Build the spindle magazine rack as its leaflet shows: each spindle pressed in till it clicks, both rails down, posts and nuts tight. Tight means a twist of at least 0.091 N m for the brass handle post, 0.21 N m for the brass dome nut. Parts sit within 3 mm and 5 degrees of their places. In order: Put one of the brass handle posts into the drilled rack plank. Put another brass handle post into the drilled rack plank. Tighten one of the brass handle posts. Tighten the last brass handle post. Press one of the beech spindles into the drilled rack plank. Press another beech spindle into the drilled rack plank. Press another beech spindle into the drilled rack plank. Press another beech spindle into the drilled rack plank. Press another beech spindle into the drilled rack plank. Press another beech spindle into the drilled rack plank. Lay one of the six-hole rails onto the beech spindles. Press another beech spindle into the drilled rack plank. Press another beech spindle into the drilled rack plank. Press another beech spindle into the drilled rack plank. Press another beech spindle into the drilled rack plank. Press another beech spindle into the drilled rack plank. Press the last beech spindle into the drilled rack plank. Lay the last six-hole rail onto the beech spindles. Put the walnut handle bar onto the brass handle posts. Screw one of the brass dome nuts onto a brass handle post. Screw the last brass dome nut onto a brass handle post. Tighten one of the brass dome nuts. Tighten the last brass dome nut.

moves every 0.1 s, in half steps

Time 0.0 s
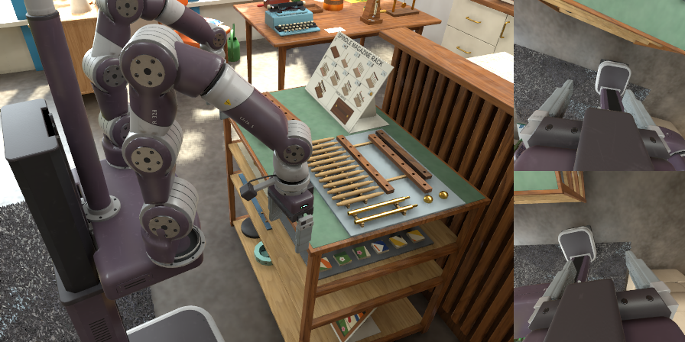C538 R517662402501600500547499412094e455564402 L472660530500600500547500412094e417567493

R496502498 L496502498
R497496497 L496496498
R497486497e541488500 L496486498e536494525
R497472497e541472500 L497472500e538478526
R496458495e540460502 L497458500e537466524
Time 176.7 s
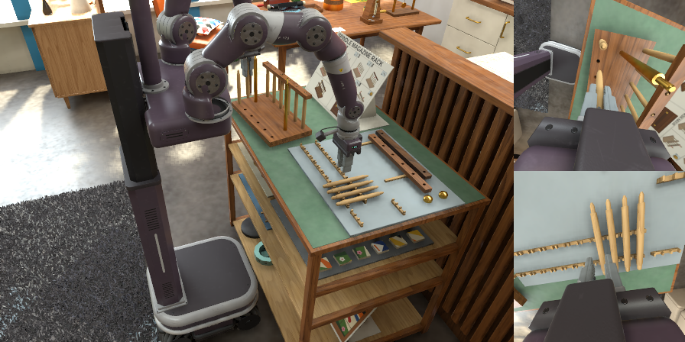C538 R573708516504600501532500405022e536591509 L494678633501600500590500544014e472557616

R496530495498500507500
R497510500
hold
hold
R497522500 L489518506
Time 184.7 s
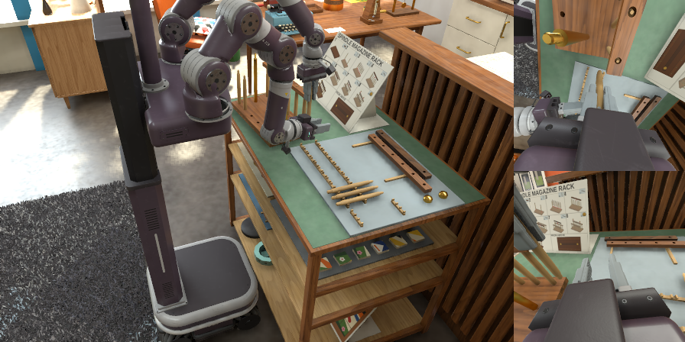C538 R562691558581524554556496417034e516608527 L548679582501600499590499544014e500569584

R516512449477512529500 L393494504
R517510451477512529500 L392498497
R517512451478512530500 L396500504
R516510449479514532488 L400500519
R516510449479512532500 L411500546
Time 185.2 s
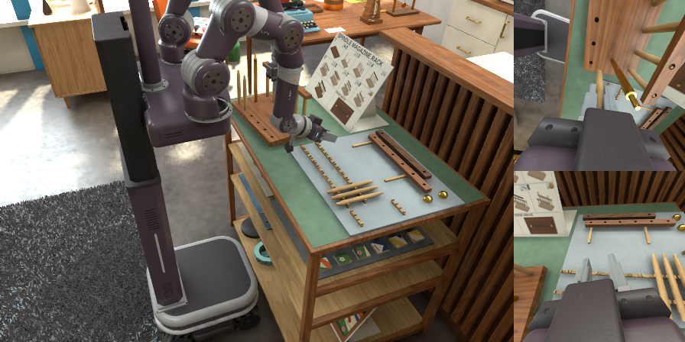C538 R567694544575554538548493413021e520594521 L522678585501600500590499544014e488559586

R514510450481512531500 L427500569
R514510450482512532500 L441500586
R513510449483512534500 L450498594
R513508449483510534500 L453498594
R513508449483510534500 L453500594
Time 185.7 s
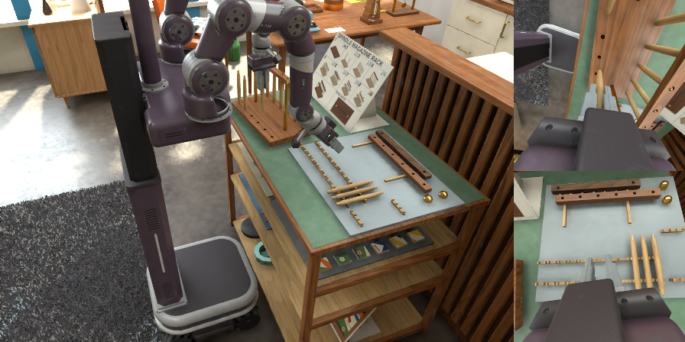C538 R571697531559578521542493409022e523584515 L507678606501600499590500544014e481556599

R511506450485510535500 L458500582
R510506448488510536500 L467498565
R511508447488510536500 L480498539
R513508449489510534500
R510512451490508536500
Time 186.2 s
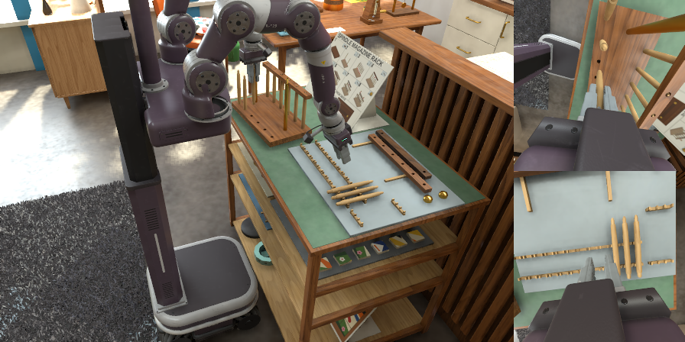C538 R574700518533594507536494407022e528581509 L500679620501600499590500544014e477556608

R508516453492508537500e542518479 Le500500497
R507526454493506536500
R504534463495504535500
R500546477496502527500
R498548488497502515500
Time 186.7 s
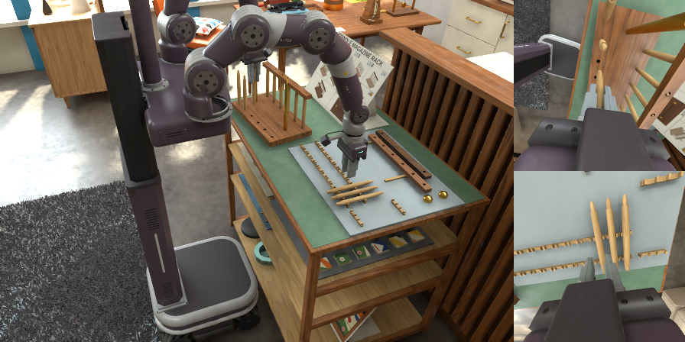C538 R576708508502600501533500406022e538591504 L500678620500600500590500544014e476556608

R497532497
R497510500
hold
hold
R497520500 L488518507
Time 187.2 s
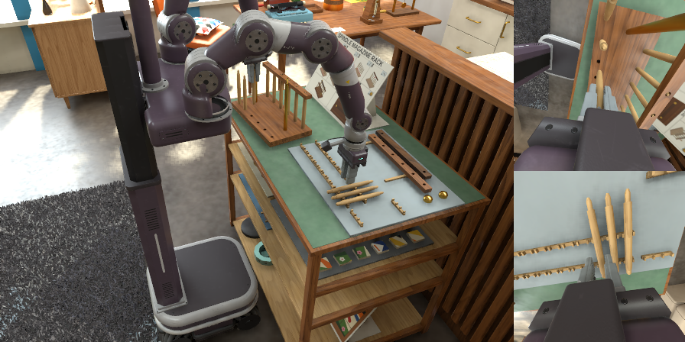C538 R575713508500600500532500405022e540595504 L500678620500600500590500544014e476556608

R499542498 L483538514
R500544500 L484550513
R500532500 L491550508
R497524500 L494544502
R497518500 L497536500
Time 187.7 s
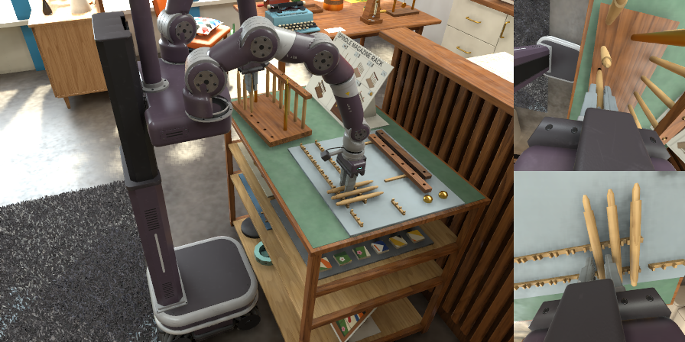C538 R576722508500600500532500405022e541604504 L497690623500600499590500544014e482565614

R497510500 L497532500
R499502498502500499478 L497530500500500500500
L497524500
L499520498
L499514498
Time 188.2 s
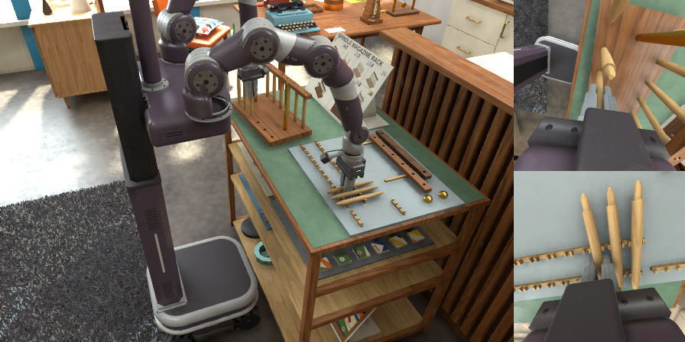C538 R575724508500600501532500405014e541605504 L497697622500600500590500544014e485571616

R498498501 L498516501
hold
hold
hold
hold
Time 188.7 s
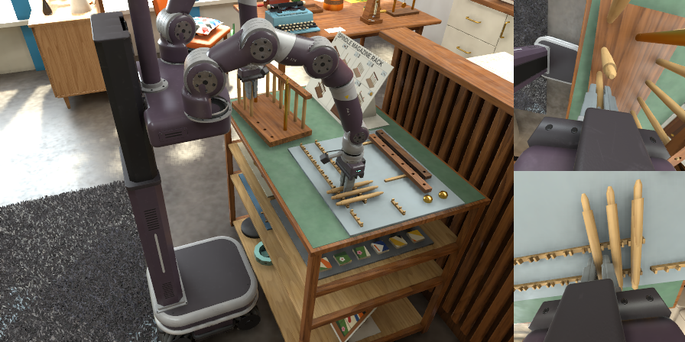C538 R575724508500600501532501405014e541605504 L497697622500600500590500544014e485571616

R500470503499500498500 L497506500500500500520
R500442503499500496500 L497498500
R502430506502500483500 L498494501
R500434510505502471500
R498442520505500465500
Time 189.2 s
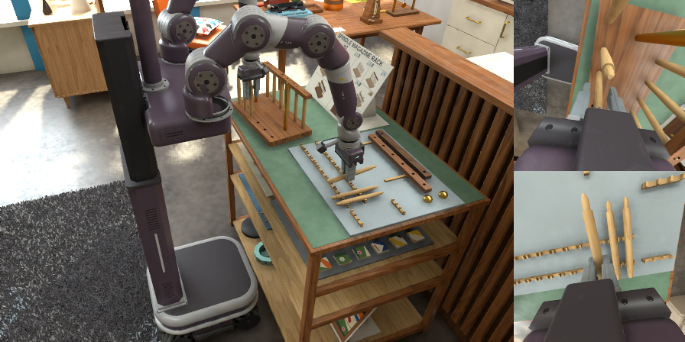C538 R576710510516599502532497405014e537592504 L497697623500600500590500544034e485571616

R498450532504496463500 L498496494
R497464544507494464500 L511492476
R494472553508492463500 L524482453
R492480557510490464500 L531466434
R491484559512488464500 L537452424
